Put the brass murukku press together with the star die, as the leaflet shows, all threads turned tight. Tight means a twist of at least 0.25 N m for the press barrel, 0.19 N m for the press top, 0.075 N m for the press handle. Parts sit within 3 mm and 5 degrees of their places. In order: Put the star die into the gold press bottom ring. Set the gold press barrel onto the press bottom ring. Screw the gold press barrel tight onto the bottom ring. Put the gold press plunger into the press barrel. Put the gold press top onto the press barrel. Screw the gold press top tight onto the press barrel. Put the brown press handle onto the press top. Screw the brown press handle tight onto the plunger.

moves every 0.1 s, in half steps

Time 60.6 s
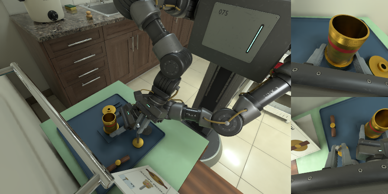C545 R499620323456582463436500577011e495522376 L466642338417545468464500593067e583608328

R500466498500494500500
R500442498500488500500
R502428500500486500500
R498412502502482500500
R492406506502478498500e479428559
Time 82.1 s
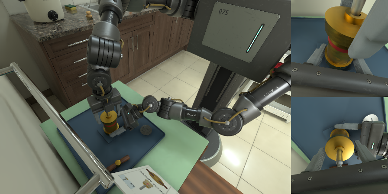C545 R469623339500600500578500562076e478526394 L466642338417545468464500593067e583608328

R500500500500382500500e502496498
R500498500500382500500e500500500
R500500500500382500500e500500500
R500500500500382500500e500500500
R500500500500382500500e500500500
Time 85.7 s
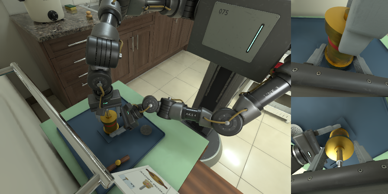C545 R469623339500600500403500477067e476529395 L466642338417545468464500593067e583608328

R500500500498618500500
R500500500498618500500e496510506
R500500500500618500500
R500500500500618500500e500498500
R500500500500618500500e500498500
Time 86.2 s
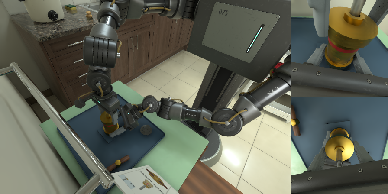C545 R469623339500600500423500564067e475533396 L466642338417545468464500593067e583608328

R500500500500618500500e500498500
R500500500500618500500e500500500
R500500500500618500500e500498500
R500500500500616500500e500498500
R500500500500618500500e500500500
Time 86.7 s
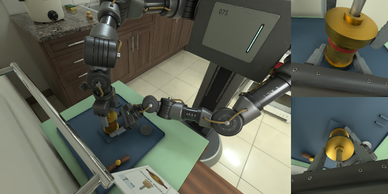C545 R469623339500600500525500597067e476533396 L466642338417545468464500593067e583608328

R500500500500618500500e500502500
R500500500500618500500e500500500
R500500500500616500500e500500500
R500500500500618500500e500498500
R500500500500618500500e498500504
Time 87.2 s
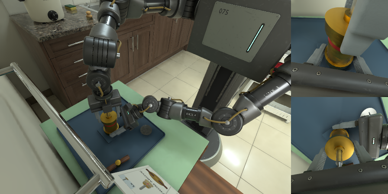C545 R469623339500600500592500538067e475533396 L466642338417545468464500593067e583608328

R500500500500618500500e498500504
R500500500500618500500e498498504
R500500500500620500500
R500500500500618500500e500500500
R500500500500618500500
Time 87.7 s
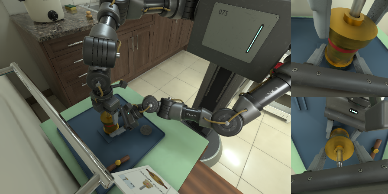C545 R469624339500600500574500433067e475533396 L466642338417545468464500593067e583608328

R500500500500592500500
R500500500500550500500
hold
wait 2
R500500500500500500510
R500500500500500500509
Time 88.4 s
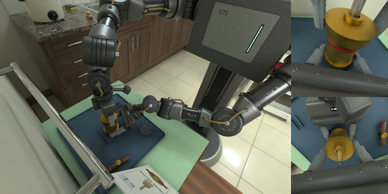C545 R469624339500600500549500413067e475535397 L466642338417545468464500593067e583608328

hold
hold
R500500500500474500500e502486498
R502498500500430500500
R502498500500396500500
